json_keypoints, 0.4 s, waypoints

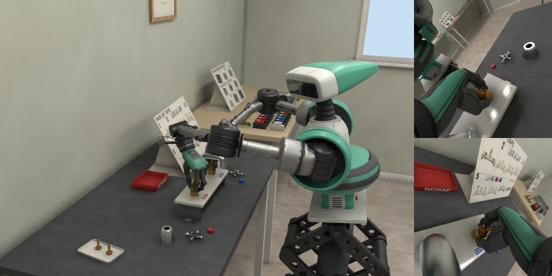R 488 -104 105, 0 0 -100, 64 -77 0, 22, tips 15 28 124, 24 65 126, 6 65 125, -10 42 57, -22 42 51. L 493 108 105, 1 0 -100, 87 -49 1, 20, tips 16 -31 123, 24 -64 125, 6 -67 125, -10 -43 56, -22 -42 51. Base. Camera -2 1510 812, 29 -90 -33, -95 -31 2
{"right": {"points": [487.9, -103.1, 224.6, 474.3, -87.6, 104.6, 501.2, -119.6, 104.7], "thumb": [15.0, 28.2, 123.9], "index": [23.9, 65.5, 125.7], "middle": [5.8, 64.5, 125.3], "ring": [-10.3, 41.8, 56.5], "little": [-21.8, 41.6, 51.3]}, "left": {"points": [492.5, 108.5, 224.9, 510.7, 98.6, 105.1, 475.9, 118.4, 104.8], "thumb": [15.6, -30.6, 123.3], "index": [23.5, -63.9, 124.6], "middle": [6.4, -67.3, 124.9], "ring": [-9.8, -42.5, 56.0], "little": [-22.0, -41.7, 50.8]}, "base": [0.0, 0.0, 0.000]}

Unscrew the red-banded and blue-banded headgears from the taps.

{"right": {"points": [487.5, -103.2, 225.2, 477.2, -93.9, 105.3, 496.1, -111.7, 105.1], "thumb": [18.0, 53.2, 114.9], "index": [21.9, 49.5, 120.7], "middle": [5.8, 51.5, 119.3], "ring": [-10.3, 42.8, 55.5], "little": [-21.5, 41.9, 50.8]}, "left": {"points": [491.8, 108.0, 225.5, 504.1, 103.3, 105.6, 480.8, 113.0, 105.5], "thumb": [17.3, -58.6, 112.2], "index": [21.7, -51.1, 120.4], "middle": [5.6, -50.5, 118.0], "ring": [-9.9, -42.4, 56.1], "little": [-21.7, -41.7, 50.7]}}
